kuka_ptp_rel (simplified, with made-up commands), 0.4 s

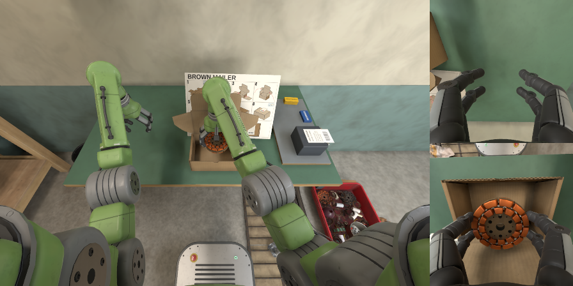R joints -23 5 79 27 57 -144 -10, 529 -6 123, 0 0 -100, 0 100 0, 87, tips 19 -53 148, 18 50 147, -18 51 147, -18 -56 147. L joints 14 5 78 38 61 -147 -43, 572 311 168, 14 0 -99, 0 100 0, 59, tips 18 38 147, 18 -38 146, -18 -38 146, -18 37 146. Torso joints 662. Base. Head 0 54. Camera 107 1 699, 58 0 -81, 0 -100 0

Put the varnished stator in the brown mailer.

R: PTP_REL {A1 -0.18, A2 -1.01, A3 -6.02, A4 4.11, A5 -4.36, A6 5.83, A7 -4.19}
R: GRIP(72.3)
L: GRIP(59.9)
